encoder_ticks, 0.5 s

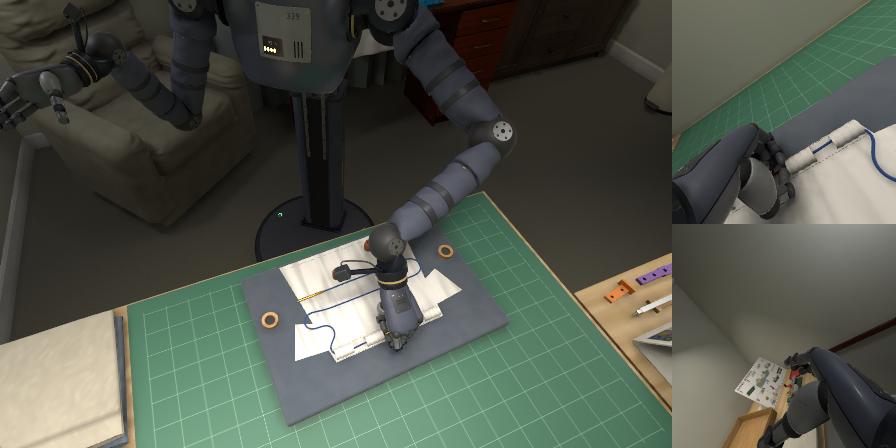R joints 8 16 20 142 11 -68 85, 511 -336 402, 89 41 -19, 43 -89 12, 96, tips 15 -12 123, 21 106 124, 4 106 125, -13 107 122, -28 104 102. L joints 42 52 -66 91 23 -65 91, 572 351 17, 6 -8 -99, -78 -62 0, 0, tips 18 -37 106, 19 -55 108, 7 -43 74, -10 -40 66, -22 -39 59. Torso joints 735. Base. Camera 906 328 817, -59 -16 -79, -26 97 0
2136,2233,2273,3668,2178,1274,3018,96,15,-12,123,21,106,124,4,106,125,-13,107,122,-28,104,102,2523,2645,1299,3087,2314,1314,3079,0,18,-37,106,19,-55,108,7,-43,74,-10,-40,66,-22,-39,59,735,0,0,2048

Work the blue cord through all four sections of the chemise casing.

2136,2233,2272,3668,2178,1274,3018,96,15,-12,123,21,106,124,4,106,125,-13,107,122,-28,104,102,2526,2672,1282,3104,2320,1328,3092,0,18,-38,105,19,-51,106,6,-43,73,-10,-40,64,-21,-39,59,735,0,0,2048
